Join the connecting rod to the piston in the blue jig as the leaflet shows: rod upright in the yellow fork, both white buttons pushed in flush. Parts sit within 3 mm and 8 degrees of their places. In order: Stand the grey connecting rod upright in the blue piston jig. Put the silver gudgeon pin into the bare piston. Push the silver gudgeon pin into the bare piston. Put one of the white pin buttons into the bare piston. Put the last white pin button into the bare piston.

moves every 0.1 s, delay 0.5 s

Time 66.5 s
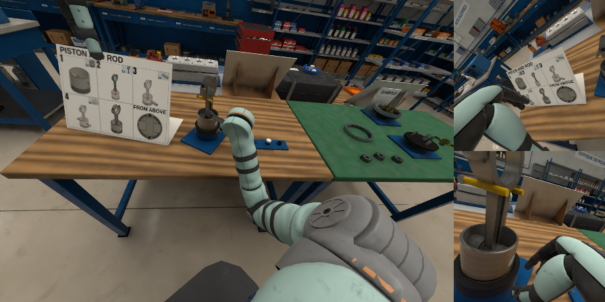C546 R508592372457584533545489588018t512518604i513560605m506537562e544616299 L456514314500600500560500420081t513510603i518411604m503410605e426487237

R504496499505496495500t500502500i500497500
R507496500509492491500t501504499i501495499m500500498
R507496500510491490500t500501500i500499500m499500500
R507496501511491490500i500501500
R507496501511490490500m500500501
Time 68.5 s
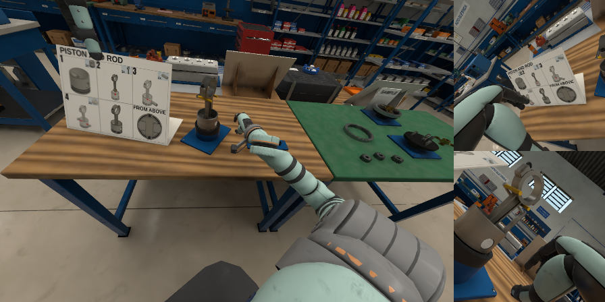C546 R521588375481575563479434572017t513519604i513560605m505537562e595601298 L456514314500600500560500420081t513510603i518411604m503410605e425487237

R510498500509490490500
R510498500509490490500
R511498500509490489500
R511499500509489489500
R512500499509489490500
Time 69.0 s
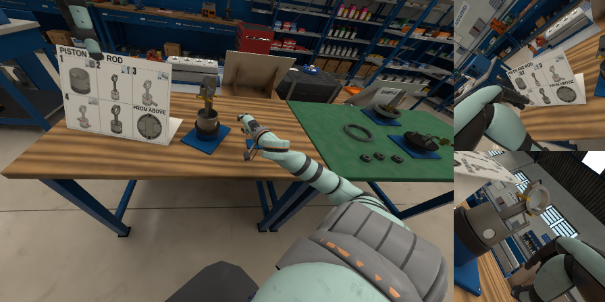C546 R526588376482565574454428552017t513519604i513560605m505537562e608589295 L456514314500600500560500420081t513510603i518411604m503410605e425487237

R513500498508489490500
R514500498507489489500
R515500499507489489500
R517502498506489490500
R519503497506488489500
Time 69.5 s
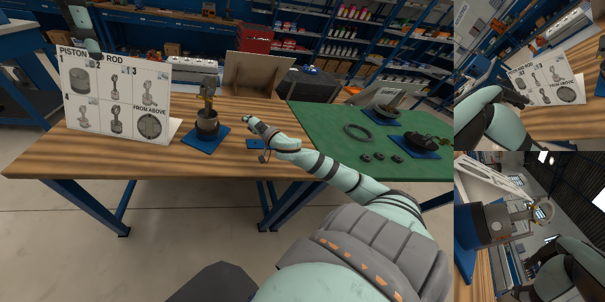C546 R531587376479555581431433528017t513519604i513560605m505537562e616578291 L456514314500600500560500420081t513510603i518411604m503410605e425487237

R519503497505488489500
R519503497505488489500
R519503497505488489500
R520503497504488489500
R520503497504488489500
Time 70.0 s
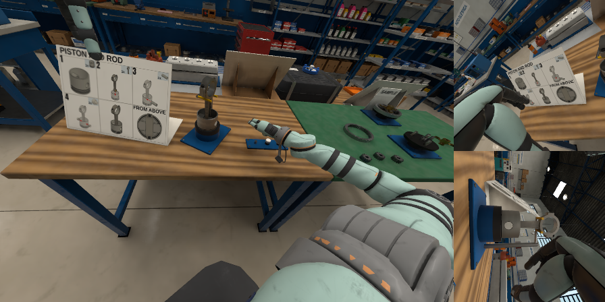C546 R540588376472549583415447503017t513519604i513560605m505537562e621570286 L456514314500600500560500420081t513510603i518411604m503410605e425487237

R519503497505488489500
R519503497505488489500
R519503497505488488500
R519503498505488488500
R515504499504489490500
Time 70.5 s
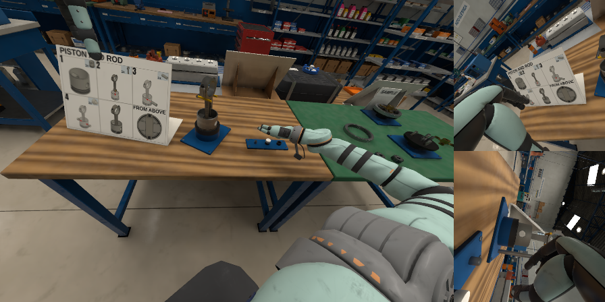C546 R550591375463548580408467477017t513519604i513560605m505537562e623562284 L456514314500600500560500420081t513510603i518411604m503410605e425487237

R503511501503492492500
R492517503502495495500
R492516502
R496512499500500499500
R499506498
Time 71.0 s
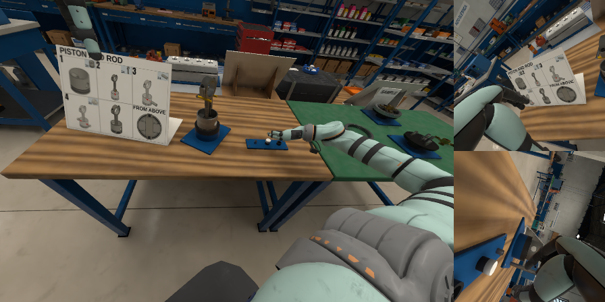C546 R561594374455549575412491454017t513519604i513560605m505537562e624556286 L456514314500600500560500420081t513510603i518411604m503410605e425487237

hold
hold
hold
R499500499
R500502499
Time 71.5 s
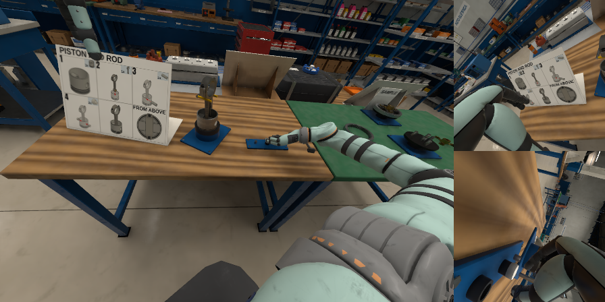C546 R560602375453551572416499446017t513519604i513560605m505537562e621557291 L456515314500600500560500420081t513510603i518411604m503410605e425487237

R500503499
R500502499
R500500499
hold
hold
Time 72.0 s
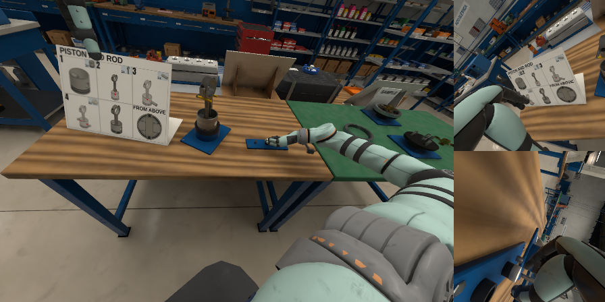C546 R560603375453551572416499446017t513519604i513560605m505537562e621558291 L456514314500600500560500420081t513510603i518411604m503410605e425487237

Rt500503500i500498500
Rt500505500i500496500
Ri500496500
Rt500504500i500496500
Rt500503500i500496500
Rt500501500i500499500
Rt500503499i500496499
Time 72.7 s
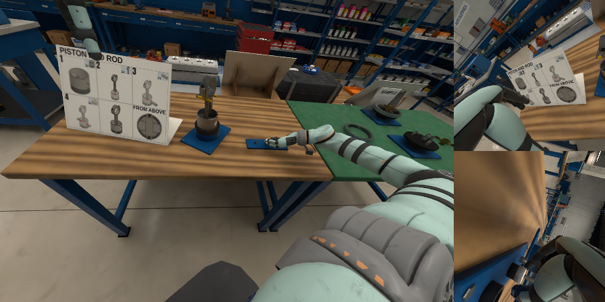C546 R560605375453551572416499446016t513519604i513559605m505537562e621559292 L456514314500600500560500420081t513510603i518411604m503410605e425487237

Rm500500498
Rt500505499i500494499m500500497
Ri501495499
Rm500500497
hold
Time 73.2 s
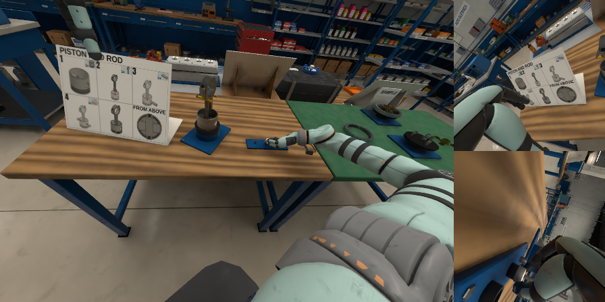C546 R560605375453551572416499446010t513523604i513556606m505537562e621559292 L456514314500600500560500420081t513510603i518411604m503410605e425487237

Rm500500498
hold
R500496498
R500493498
R500492498
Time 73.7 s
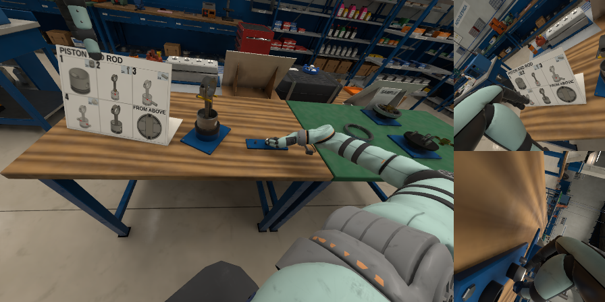C546 R560605375453551572416499446009t513524604i513555605m506537559e621559292 L456514314500600500560500420081t513510603i518411604m503410605e425487237

R499491499
R495487500499499499500
R489485502498498497500
R477489506495496494500
R466494509492493492500
R462496510490493491500
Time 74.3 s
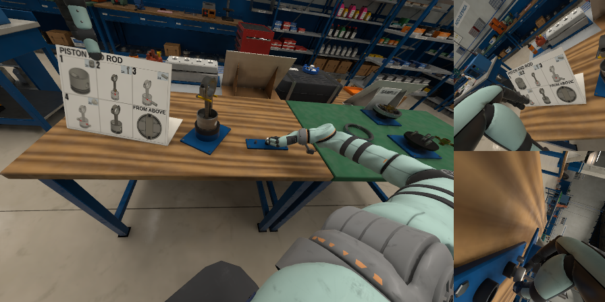C546 R560603375453551572416499446009t513524604i513555605m506537557e621558291 L456514314500600500560500420081t513510603i518411604m503410605e425487237

R463496510490493491500e470482539
R466495509492493491500e474500532
R468494509492494491500e475515529 Le501501502
R476495506494496494500e480515521
R488497501
